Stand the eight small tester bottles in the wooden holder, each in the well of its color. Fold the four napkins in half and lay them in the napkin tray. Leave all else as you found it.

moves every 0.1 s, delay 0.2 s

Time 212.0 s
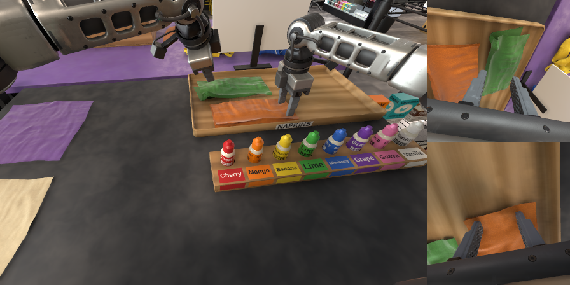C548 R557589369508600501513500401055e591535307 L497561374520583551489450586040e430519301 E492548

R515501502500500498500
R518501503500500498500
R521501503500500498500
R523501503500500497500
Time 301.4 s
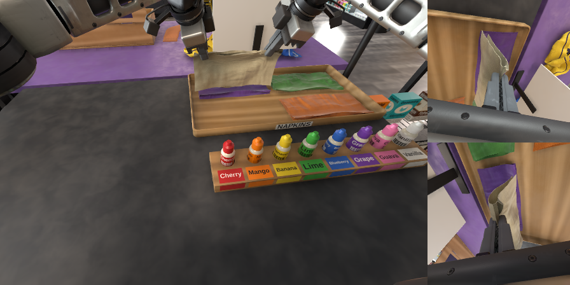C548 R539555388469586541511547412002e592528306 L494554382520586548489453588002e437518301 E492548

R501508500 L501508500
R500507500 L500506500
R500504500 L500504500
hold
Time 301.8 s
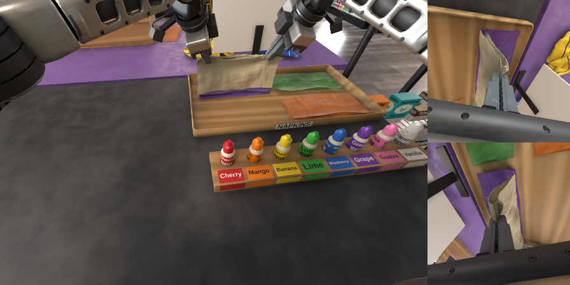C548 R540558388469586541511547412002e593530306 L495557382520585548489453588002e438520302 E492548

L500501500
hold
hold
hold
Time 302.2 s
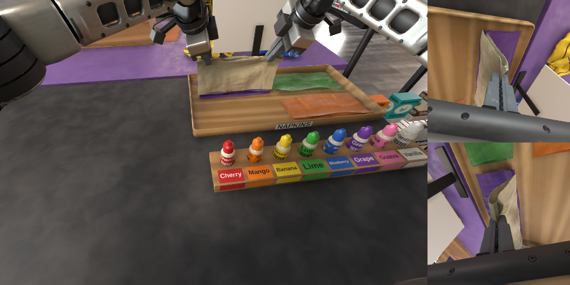C548 R540558388469586541511547412002e593530306 L495558382520585548489453588002e438520302 E492548

hold
R500501500 L500500499
R500502499 L500502499
R500504498 L500504498
R501506497 L500506497
R501508496499500500500 L501507496499500500500
R501509494 L501509495
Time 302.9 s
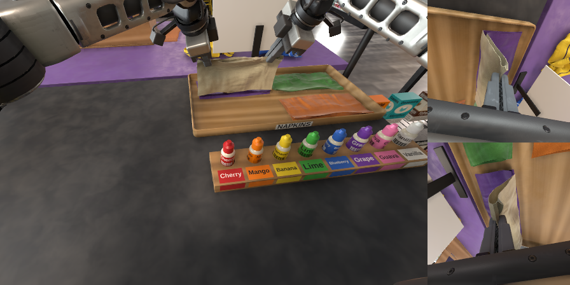C548 R540559387469586541511547412002e594531305 L495559382520585548489453588002e436520302 E492548

R501511492499500500500 L501510493499500500500
R502511491499500500500 L501511491499500500500
R502511489498500500500 L502511489498500499500
R501511488 L502512487
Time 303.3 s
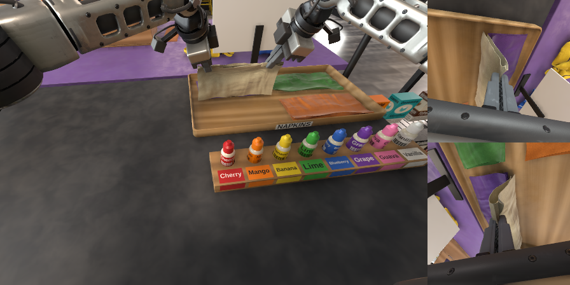C548 R540563385469586540511546412002e597532303 L496563379520586547489454588002e434522302 E492548

R501511487499500500500 L501511487498500500500
R502510487499500500500 L501511487
R502511487498500500500 L502510487498500500500
R502511487498500500500 L502511487
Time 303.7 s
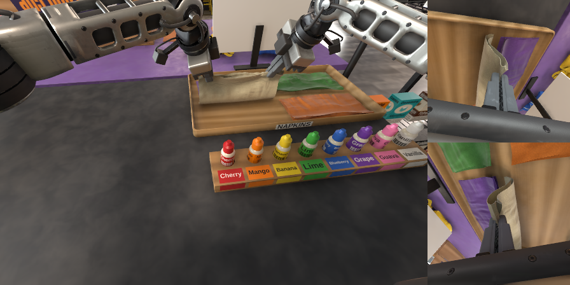C548 R541568379469587539511544411002e600534301 L496568374520587545488456589002e431524301 E492548

R502511487498500500500 L501511487498500500500
R502511487498500499500 L502511487
R501511487498500499500 L502511487498500500500
R502511487498500500500 L502511487498500499500
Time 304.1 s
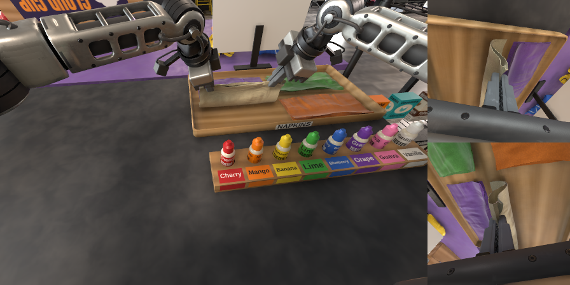C548 R542572374469588536511541410002e603536298 L497572368520588543488459590002e428526301 E492548

R502511487498500500500 L501510487498500499500
R502511487498500500500 L502511487498500500500
R502510487498500500500 L502511487498500500500
R502510487498499500500 L502511487498500500500
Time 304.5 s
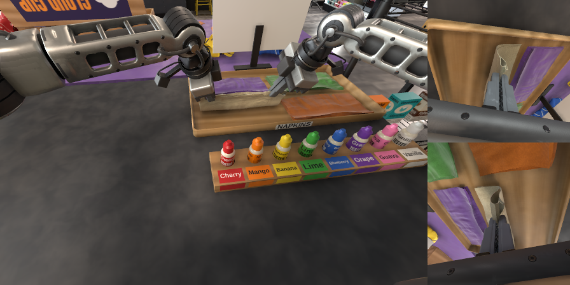C548 R542577368470589534511539409002e606537295 L498577363521589541488461591002e426527301 E492548

R501510486498500500500 L501510487498500500500
R501510486498500500500 L501510486498500500500
R502510487498500499500 L502510486498500500500
R502509488498500499500 L502509487498500500500
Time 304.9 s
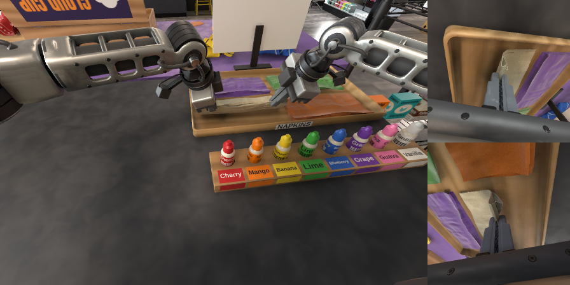C548 R543581363470590532512536408002e609538292 L498581357521590538488464592002e424529300 E492548

R502508489498500500500 L502508489498500500500
R501507490498500500500 L501506491
R501505492 L501505493499500499500
R501504494 L501504494
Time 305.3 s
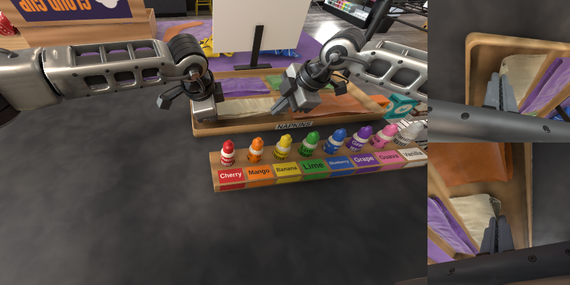C548 R544585358470591529512534407002e611539290 L499585352521591536488466593002e423531300 E492548

R501503496 L500503495499500500500
R501502497499500500500 L500502497e500498500
Le500498500
hold
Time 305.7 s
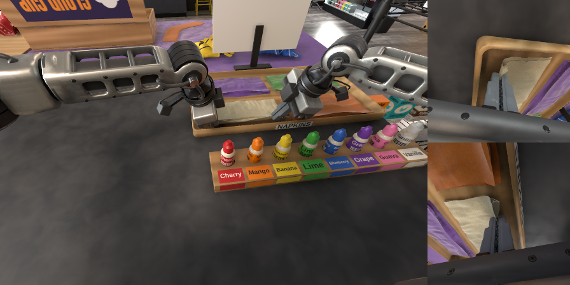C548 R544587355470591528512533406002e611539289 L499587350521591535488467594002e423531300 E492548

hold
hold
R500500500500500500514 L500500500500500500515
hold
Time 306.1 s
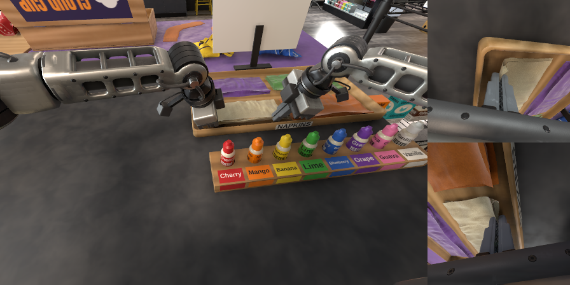C548 R544587355470591528512532406002e611539289 L499587349521591535488467594002e423531300 E492548

hold
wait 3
R500499500 L500499500
R500498500 L500498499
R500495500 L500495499
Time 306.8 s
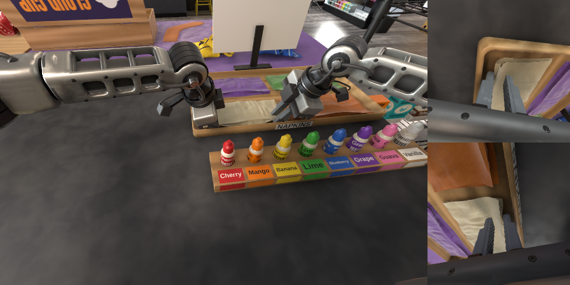C548 R544587355470591528512532406016e611539289 L499587349521591535488467594017e423531300 E492548

R500493499499500500503 L500493499499500500500
R500491498 L500491499
R500490498499500500500 L501490499498500500503
R500487498498500500500 L501487498
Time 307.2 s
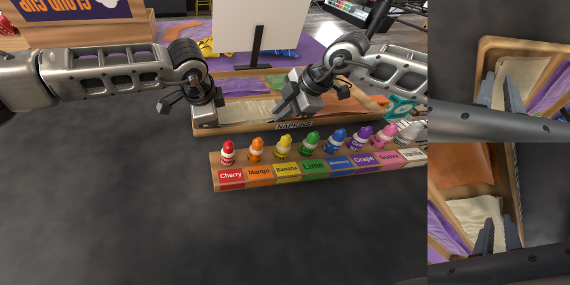C548 R544584355470592527512532406019e611538289 L499585349521592534488468594017e423529300 E492548

R500485498498500499506 L501485498498500499505
R500482499498500499500 L500482498498500499500
R500481499498500500503 L499481499498500500504
R500482499498500500500 L500481499498500500500
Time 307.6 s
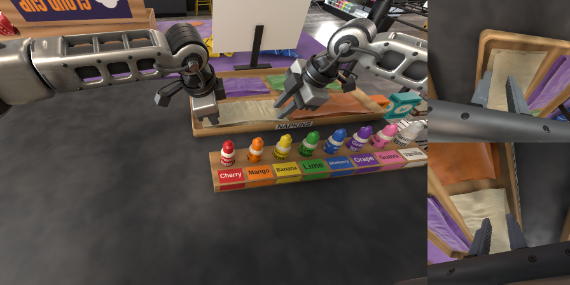C548 R544579354471592525512529405025e611536290 L500579348522592531487471595025e423527300 E492548

R500484499498500500500 L500484499498500500500
R500487500e498493503 L500488500
R500492500499500500500e499493502 L500493500499500500500
L500497500
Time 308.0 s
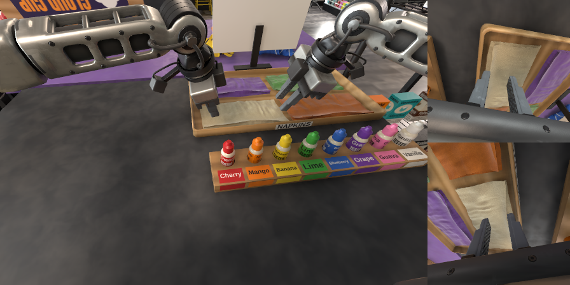C548 R544571353471593522512527404028e610534291 L500571348522593529487473596029e423523300 E492548

R500500500500500500503
R500500500
hold
L500500500
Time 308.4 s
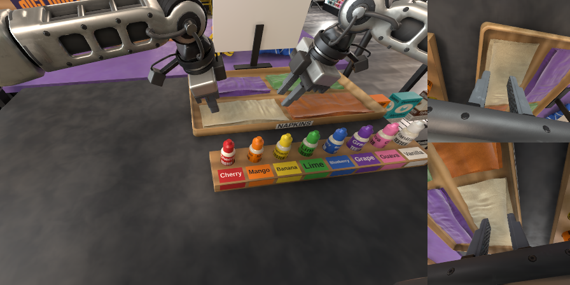C548 R544569353471593522512526404031e610532291 L500569348522593528488474596029e423523300 E492548

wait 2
R500498500 L500496500500500500503
R500495500499500500504 L500492500499500500509
R500491500 L500486500
R500488500499500500505 L500480500499500500509
R500483500 L500472500498500500500
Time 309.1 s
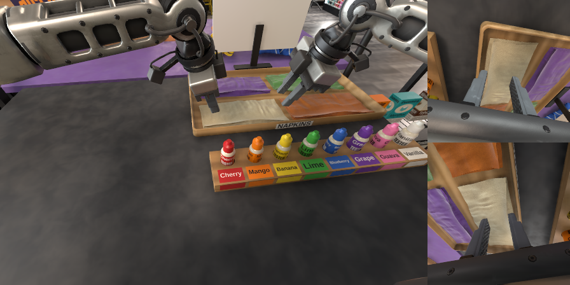C548 R544568353471593521512525404035e610532292 L500567348522594528487475596038e424521299 E492548

R500479500499500499508 L500467499498500500511
R500475500498499499500 L497465497498500499500
R499472499498499500509 L492466494498500499507
R500470497498500500500 L485470489498500500500
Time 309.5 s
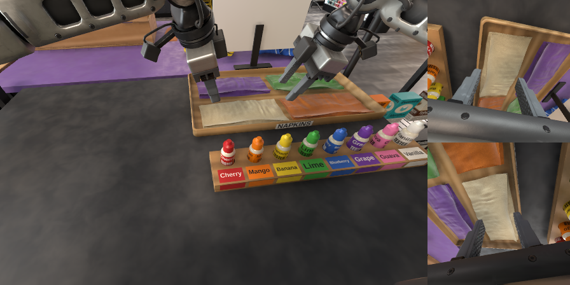C548 R544560353472594520512524404048e608529294 L500555348522594526487477596058e425515299 E492548

R500470493498501500508 L480476484499500501507e482484491
R499473489499500499500 L474483479500500502500
R499476485501500499509 L469488476501500502507
R499479480502500498500 L466492474
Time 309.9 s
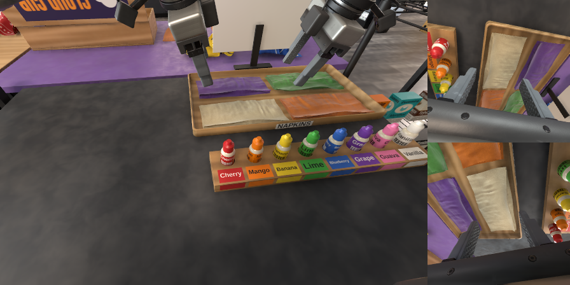C548 R544548351471594517512521403065e606525295 L493544342522595524487479597072e418509295 E492548

R500480476502501498509 L466491473500499502506
R499482473502501498500 L466491472500499502500
R499484471503501499508 L466492473500500502507
R499485471503500499500 L465492473500500502500
